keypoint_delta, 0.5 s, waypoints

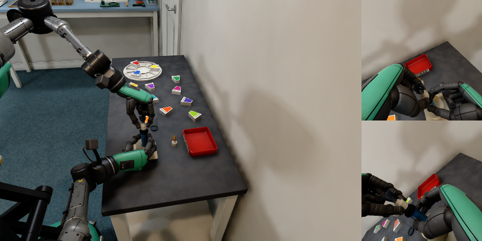R -99 530 529, 16 14 98, 98 5 -17, 16, tips 15 30 124, 24 60 126, 6 62 126, -10 43 55, -22 42 51. L -99 477 538, 9 96 -26, -97 3 -22, 5, tips 15 -33 124, 15 -61 125, 7 -45 63, -10 -42 56, -22 -42 51. Camera 1409, 3 65 76, 100 -4 0

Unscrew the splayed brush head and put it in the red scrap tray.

R500501500514501497485500502t503526490i496482492m499491497r500499500l501500500 L477499474566500541528500568t502485495i502514495m500500500r500501501l501501501
